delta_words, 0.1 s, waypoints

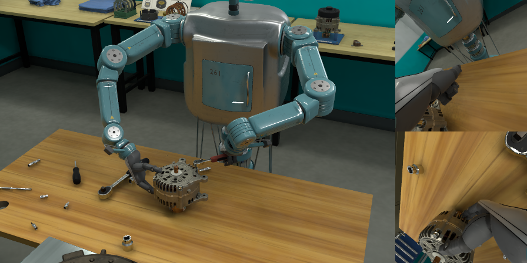R -131 864 1233, 87 2 -48, -3 100 -2, 80, tips 27 0 125, 20 96 127, 2 95 126. L 100 853 1258, 1 100 -7, 34 -7 -94, 0, tips 55 -100 78, 24 -43 55, 5 -41 54. Base. Camera 958, -1 48 87, 100 1 0

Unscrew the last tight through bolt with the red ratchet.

R left 2 down 1 away 1 tipright 1 close 14t500553491i500469501m501481498 L left 1 up 7 away 1 tipaway 0t500500500i500495500m500495498 B500500500
